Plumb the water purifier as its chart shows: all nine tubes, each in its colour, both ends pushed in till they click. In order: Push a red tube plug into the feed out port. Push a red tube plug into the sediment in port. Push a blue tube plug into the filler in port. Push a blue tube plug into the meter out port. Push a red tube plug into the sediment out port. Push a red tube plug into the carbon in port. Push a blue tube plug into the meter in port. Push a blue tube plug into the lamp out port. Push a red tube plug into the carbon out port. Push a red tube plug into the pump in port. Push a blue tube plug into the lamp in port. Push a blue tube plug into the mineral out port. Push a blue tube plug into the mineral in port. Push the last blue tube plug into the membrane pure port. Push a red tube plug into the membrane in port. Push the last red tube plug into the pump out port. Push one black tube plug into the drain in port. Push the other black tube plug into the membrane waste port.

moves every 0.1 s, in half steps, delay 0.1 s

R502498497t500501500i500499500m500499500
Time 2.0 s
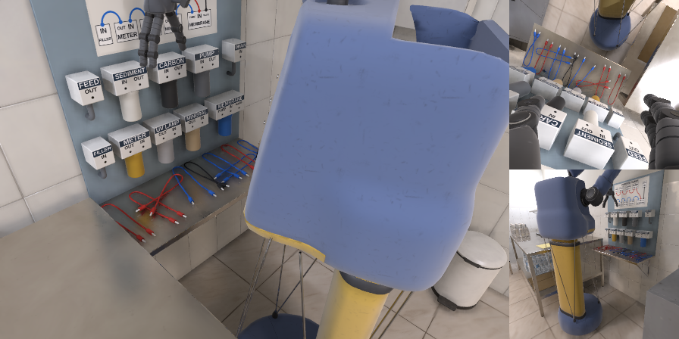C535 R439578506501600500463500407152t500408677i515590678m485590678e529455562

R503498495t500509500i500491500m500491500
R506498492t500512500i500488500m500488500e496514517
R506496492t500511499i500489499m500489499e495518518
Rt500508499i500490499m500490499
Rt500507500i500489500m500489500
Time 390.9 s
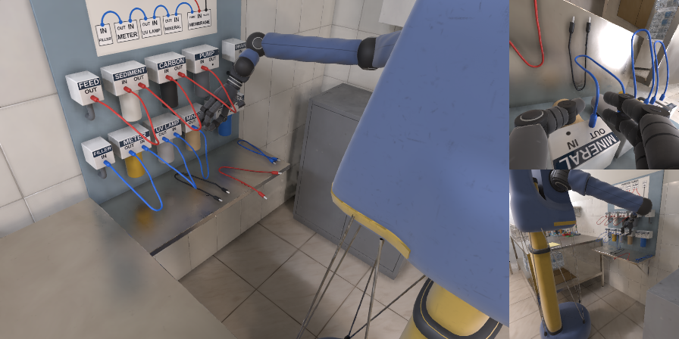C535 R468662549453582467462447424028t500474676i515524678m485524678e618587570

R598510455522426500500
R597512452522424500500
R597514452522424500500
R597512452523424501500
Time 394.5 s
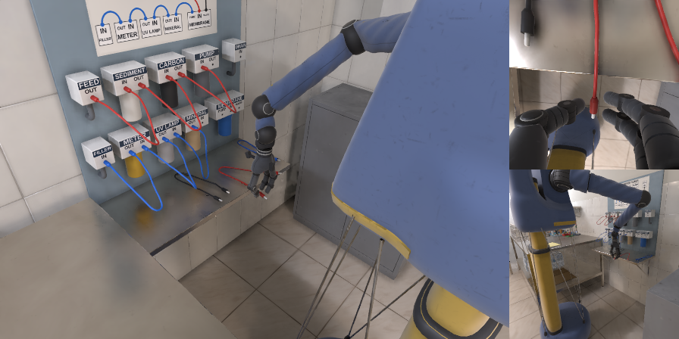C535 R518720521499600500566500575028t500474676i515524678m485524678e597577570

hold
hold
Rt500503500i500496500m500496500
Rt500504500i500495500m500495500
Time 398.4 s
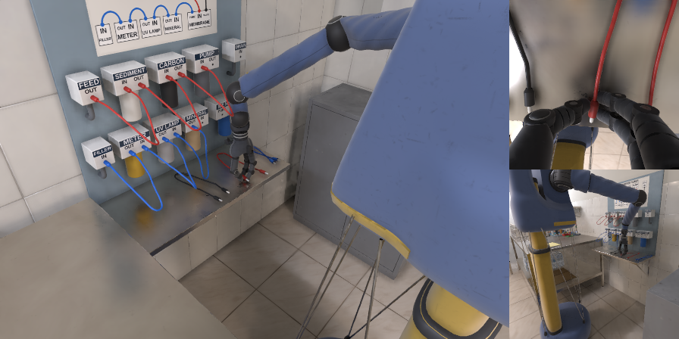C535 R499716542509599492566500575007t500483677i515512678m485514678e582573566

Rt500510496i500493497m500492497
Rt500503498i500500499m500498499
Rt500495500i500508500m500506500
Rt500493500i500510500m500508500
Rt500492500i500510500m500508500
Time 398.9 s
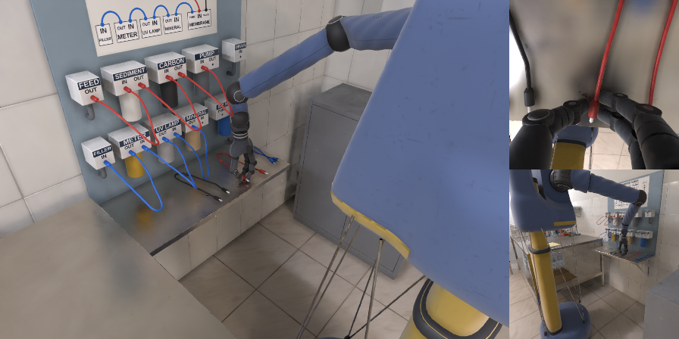C535 R499716542509599492566500575016t500480676i515518678m485519678e582573566

Rt500496500i500505500m500505500
Rm500502500
hold
R501494498
R501484498
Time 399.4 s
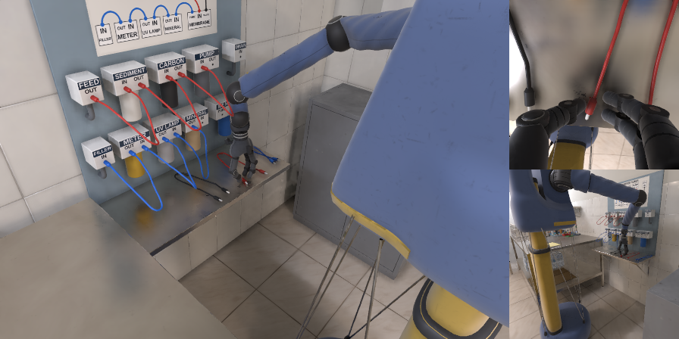C535 R499716542509599492566500575025t500475676i515523678m485523678e582573566

R502472501
R504458505
R513458523502500501500
R525466548502502504500
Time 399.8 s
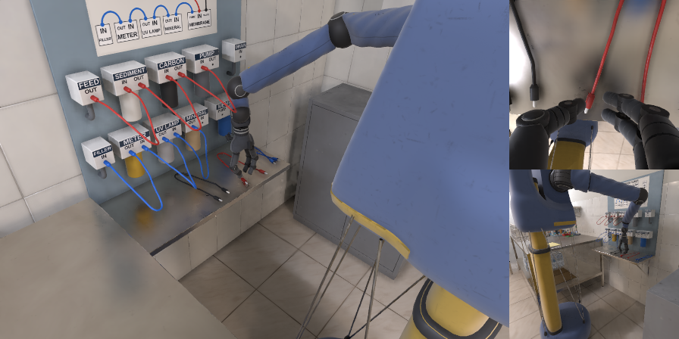C535 R500710544508599493566500575025t500475676i515523678m485523678e583570567

R540482573502504504500t500502500i500499500m500498500e550480522
R547490592505504503500t500505499i500497499m500496499e556480521
R549494598505504503500t500501500i500499500m500498500e557484519
R551494600504506505500t500499500m500501500
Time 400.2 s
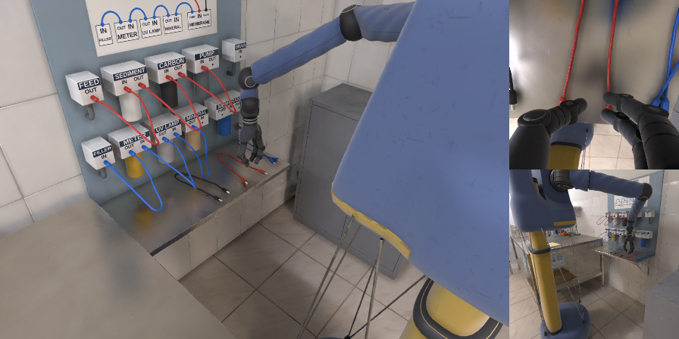C535 R508707560505600495568500573021t500478676i515522678m485521678e594564572

R549498596506506506500m500501501
R548502590507504504500m500501500
R542506581505504503500
R535510570505504503500
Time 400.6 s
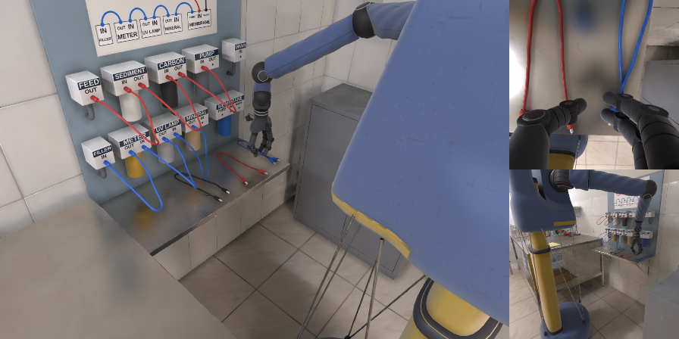C535 R519708582502600498571500570023t500477676i515522678m485522678e608562576

R529512553
R519510537503502502500
R511504519
hold
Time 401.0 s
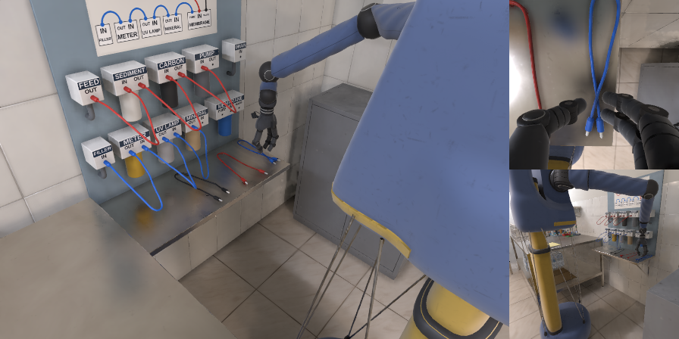C535 R523711591500600500572500569023t500477676i515522678m485522678e611563576

R501496498
hold
hold
R499504497
R499514497
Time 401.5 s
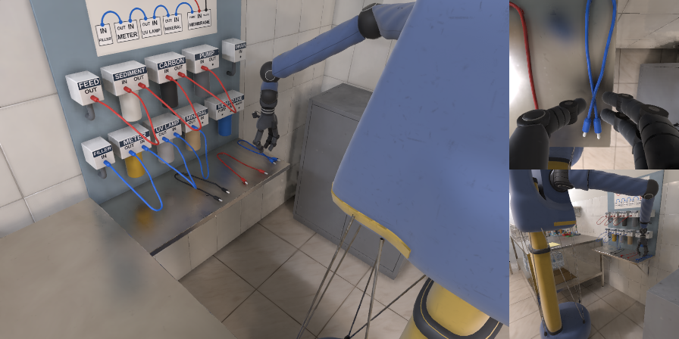C535 R523711592500600500572500569023t500477676i515522678m485522678e612563576

R499526497
R497528498
R498524499
R499514497
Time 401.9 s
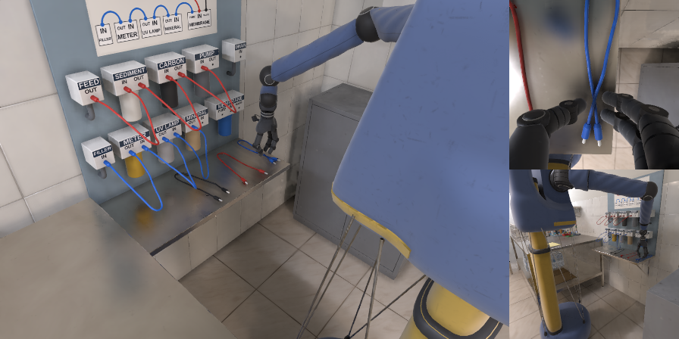C535 R523716592500600500572500569023t500477676i515522678m485522678e610566575

hold
hold
Rt500503500i500496500m500496500
Rt500504500
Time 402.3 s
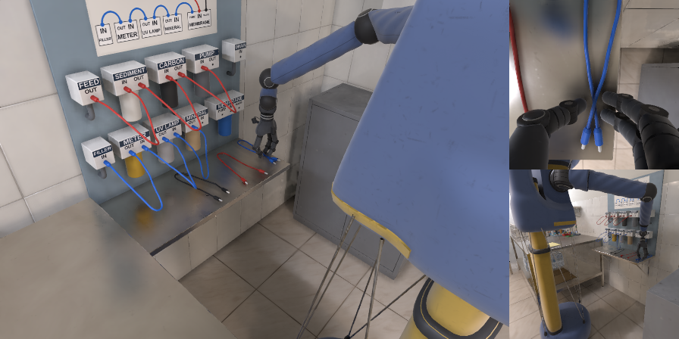C535 R523718592500600500572500569023t500477676i515522678m485522678e610567575

Ri500496500m500496500
Rt500504500i500496500m500496500
Rt500504500i500496500m500496500
Rt500504500i500496500m500496500
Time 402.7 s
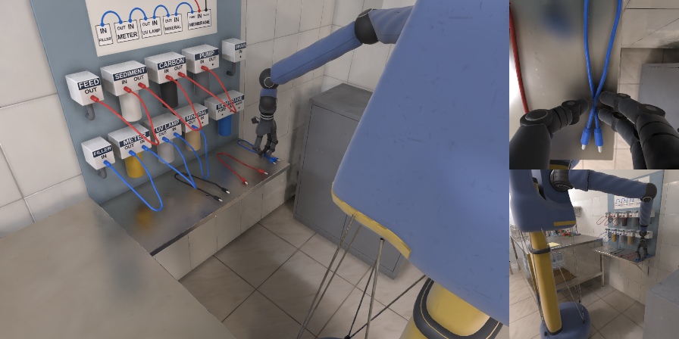C535 R523718592500600500572500569013t500481676i515517678m485517678e610567575

Rt500504500i500496500m500496500
Rt500504500i500496500m500496500
Rt500504500i500495500m500496500
Rt500504500i500495500m500496500
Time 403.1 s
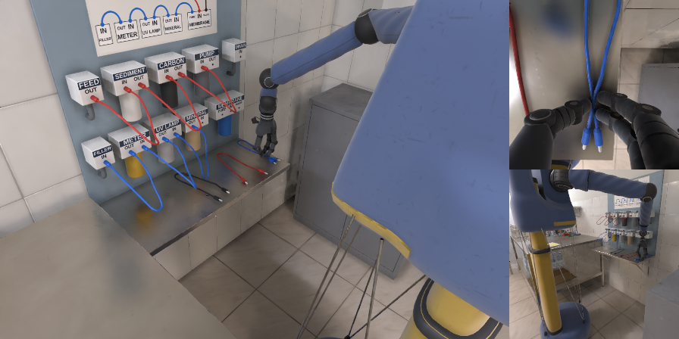C535 R523718592500600500572500569006t500485676i515514678m485513678e610567575

Rt500505500i500495500m500495500
Rt500505500i500494500m500495500
Rt500503499i500493499m500494499
Rt500501499i500492499m500493499
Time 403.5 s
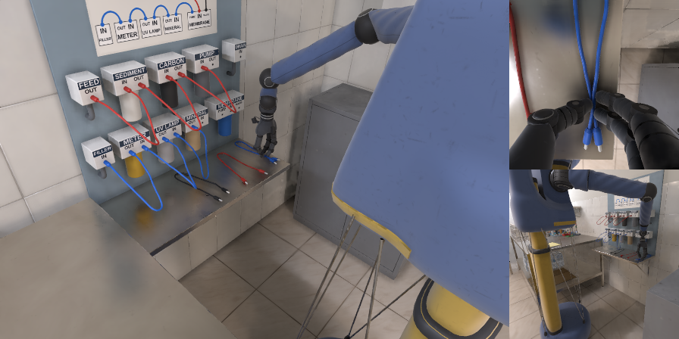C535 R523717592500600500572500569002t500486678i515511679m485511679e610567575

Rt500503499i500495499m500495499
Rt500507498i500495498m500496498
Rt500511497i500494497m500494497
Rt500512495i500493496m500493496
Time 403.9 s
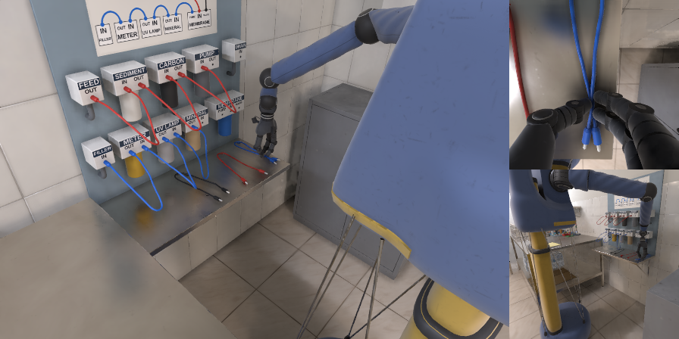C535 R523717592500600500572500569001t500485678i515509680m485509679e610567575

Rt500511496
hold
hold
hold
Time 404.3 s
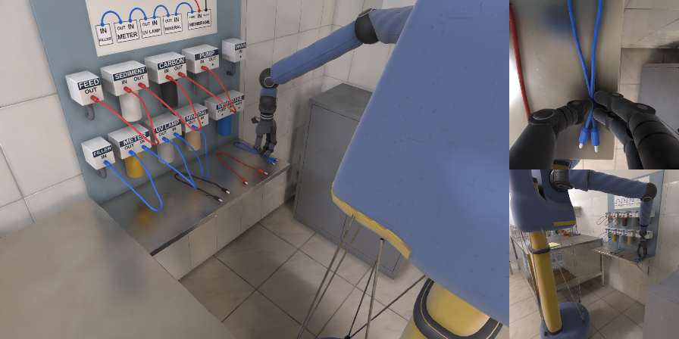C535 R523718592500600500572500569000t500487677i515509679m485509679e610567575

R496500492
R490500483
R477498470m500492497
R466498460
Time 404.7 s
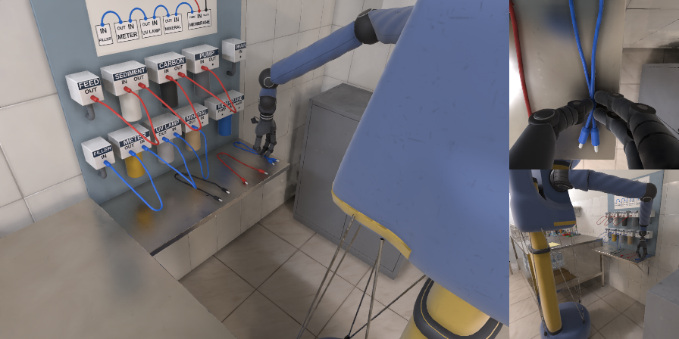C535 R522718591500600500572500569000t500487677i515510679m485510679e609567575

R461498454
R461496457
R470496465
R481494478
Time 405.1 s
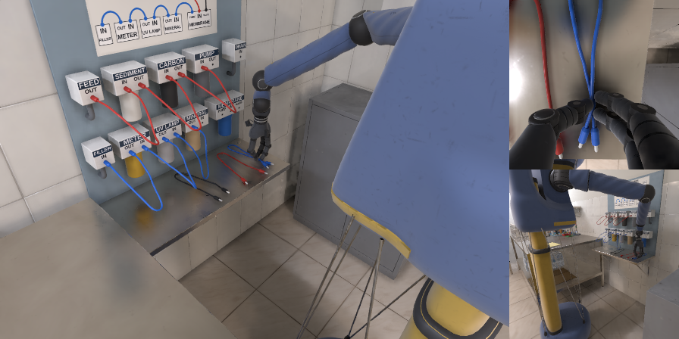C535 R515717583500600500572500569000t500487677i515510679m485510679e604569574

R493486488
R496476495
R499462497
R499456497
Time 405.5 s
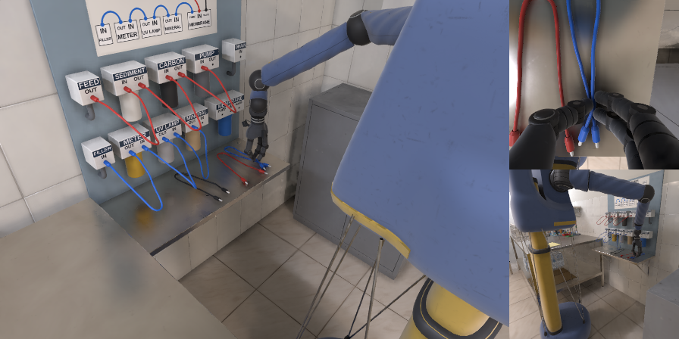C535 R512715580500600500572500569000t500487677i515510679m485510679e602568573

R501460498
R499468497
hold
R499492497
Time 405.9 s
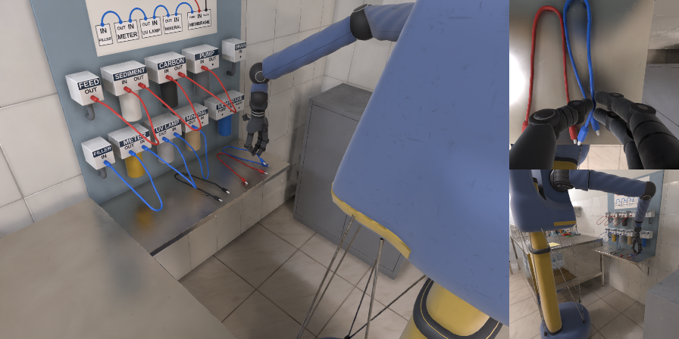C535 R512708580500600500572500569000t500487677i515510679m485510679e604563575

hold
hold
R506498502500496500500e500496500
R513496509500490500500
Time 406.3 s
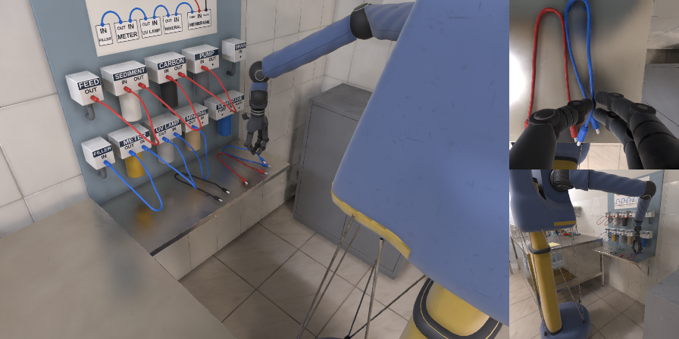C535 R513707580500600500571500570000t500487677i515510679m485509679e604563575

R522496517500484500500
R529496525500480500500
R535498531502476501500
R534498532502476501500
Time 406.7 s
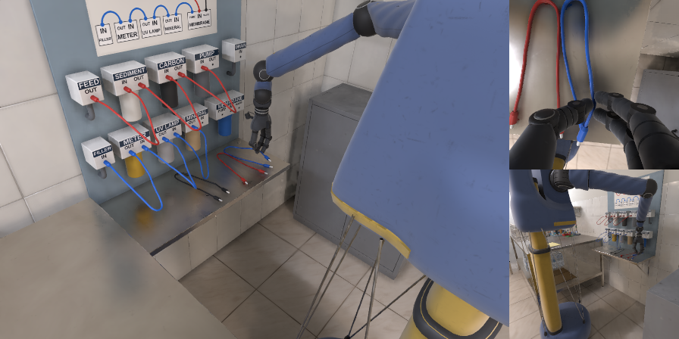C535 R517707585500600500563500578000t500487677i515509679m485509679e607561576

R529508525500480500500
R519520515500486500500
R510532507500492500500
R503536502
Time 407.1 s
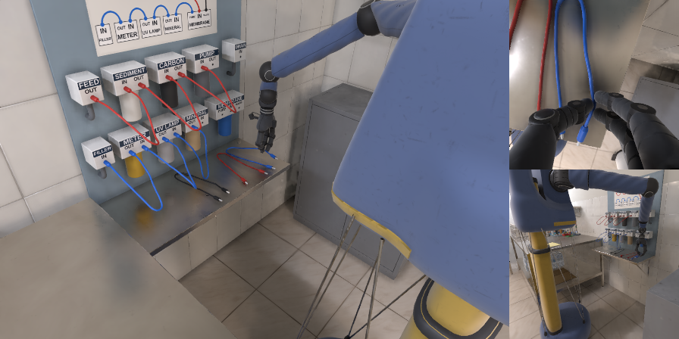C535 R523712590500600500552500586000t500487677i515509679m485509679e610561576

R500530500
R499520497t500509496i500492497
Rt500504497i500497498m500498498
Rt500495499i500506499m500507499
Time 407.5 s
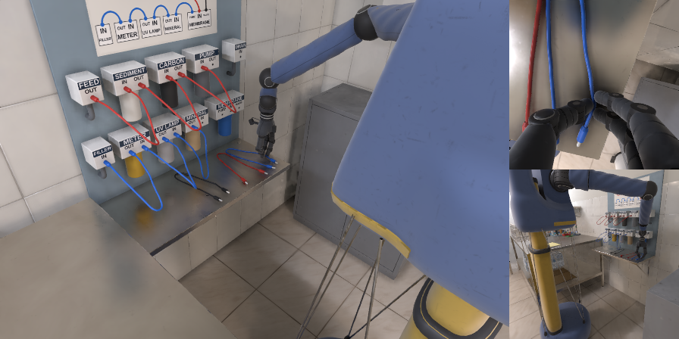C535 R523717590500600500552500586000t500487677i515509679m485509679e609564576

Rt500489499i500513499m500513499
Rt500489500i500514500m500513500
Ri500509500
Rm500503500
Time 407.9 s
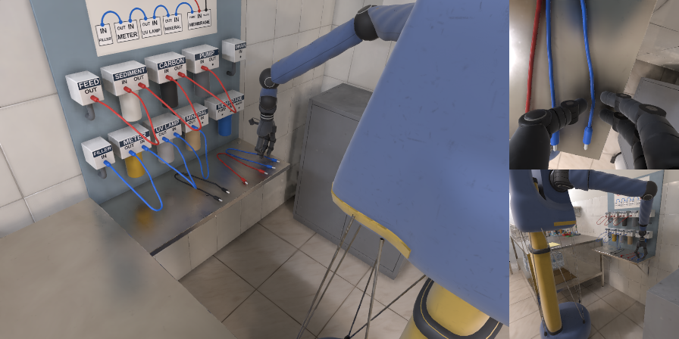C535 R523717590500600500552500586022t500477676i515521678m485521678e609564576

hold
hold
R499490497
R502480497
R503468495
